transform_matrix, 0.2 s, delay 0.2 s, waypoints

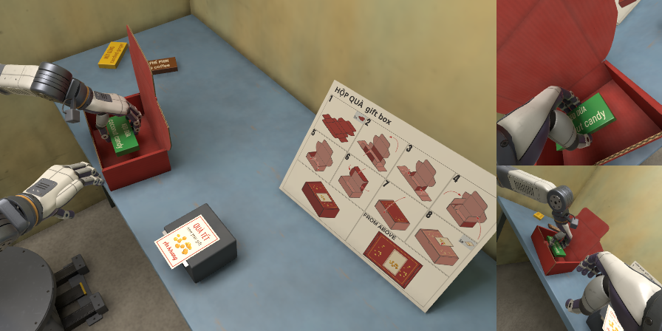R 546 -178 960, 21 33 -92, 51 77 39, 60, tips 15 9 125, 21 84 125, 4 84 126, -12 85 122, -28 87 109. L 616 86 866, 1 1 -100, -97 -23 -2, 54, tips 15 -10 124, 21 -79 126, 4 -79 125, -12 -80 122, -28 -74 109. Camera 781 -718 1604, 14 64 -76, 98 -22 -1
right matrix: -0.835 0.507 0.214 0.546 0.550 0.768 0.327 -0.178 0.001 0.391 -0.920 0.960; gripper: 0.060; thumb: 0.015 0.009 0.125; index: 0.021 0.084 0.125; middle: 0.004 0.084 0.126; ring: -0.012 0.085 0.122; little: -0.028 0.087 0.109
left matrix: 0.227 -0.974 0.015 0.616 -0.974 -0.226 0.010 0.086 -0.007 -0.017 -1.000 0.866; gripper: 0.054; thumb: 0.015 -0.010 0.124; index: 0.021 -0.079 0.126; middle: 0.004 -0.079 0.125; ring: -0.012 -0.080 0.122; little: -0.028 -0.074 0.109

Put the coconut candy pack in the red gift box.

right matrix: -0.835 0.506 0.215 0.545 0.550 0.768 0.328 -0.178 0.002 0.392 -0.920 0.961; index: 0.021 0.084 0.126; middle: 0.004 0.085 0.126
left matrix: 0.225 -0.974 0.006 0.617 -0.974 -0.225 0.002 0.086 -0.001 -0.006 -1.000 0.840; gripper: 0.039; thumb: 0.015 -0.037 0.120; index: 0.020 -0.065 0.124; middle: 0.004 -0.069 0.123; ring: -0.013 -0.077 0.121
